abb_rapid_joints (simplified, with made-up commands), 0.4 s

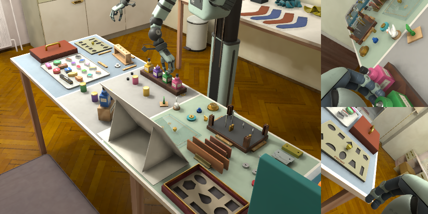R joints 145 50 -24 103 -13 8 -51, 473 -486 116, 9 -2 -100, 99 -8 9, 24, tips 12 21 105, 20 57 106, 5 58 106, -8 34 55. L joints 118 -5 5 93 43 -36 94, 461 301 88, -3 -1 -100, 35 -94 0, 16, tips 12 -23 104, 20 -51 105, 5 -52 105, -8 -36 47. Torso joints 743. Base. Camera 1173 1754 942, -35 -75 -56, -91 42 0
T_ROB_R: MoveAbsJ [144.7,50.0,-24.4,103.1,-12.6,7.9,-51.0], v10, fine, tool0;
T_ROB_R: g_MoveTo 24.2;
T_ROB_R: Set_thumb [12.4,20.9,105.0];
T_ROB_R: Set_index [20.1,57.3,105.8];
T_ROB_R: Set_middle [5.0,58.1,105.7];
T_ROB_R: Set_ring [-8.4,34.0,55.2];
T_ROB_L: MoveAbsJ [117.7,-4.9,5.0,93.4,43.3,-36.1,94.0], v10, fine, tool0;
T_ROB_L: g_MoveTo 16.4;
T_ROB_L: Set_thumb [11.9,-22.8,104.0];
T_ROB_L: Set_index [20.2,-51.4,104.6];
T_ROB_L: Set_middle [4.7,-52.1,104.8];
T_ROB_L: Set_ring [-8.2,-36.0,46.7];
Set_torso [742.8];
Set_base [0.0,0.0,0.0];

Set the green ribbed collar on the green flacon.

T_ROB_R: MoveAbsJ [144.7,49.9,-24.4,103.2,-12.5,7.9,-50.9], v10, fine, tool0;
T_ROB_R: g_MoveTo 24.6;
T_ROB_R: Set_thumb [12.5,20.7,105.0];
T_ROB_R: Set_middle [4.9,58.5,105.7];
T_ROB_R: Set_ring [-8.4,33.8,54.9];
T_ROB_L: MoveAbsJ [124.2,-7.0,1.2,112.6,31.7,-1.8,70.1], v200, fine, tool0;
T_ROB_L: g_MoveTo 1.5;
T_ROB_L: Set_thumb [13.0,-38.8,99.0];
T_ROB_L: Set_index [18.8,-44.1,102.0];
T_ROB_L: Set_middle [4.7,-44.3,101.1];
T_ROB_L: Set_ring [-8.2,-36.1,46.6];
Set_base [0.0,0.1,0.0];
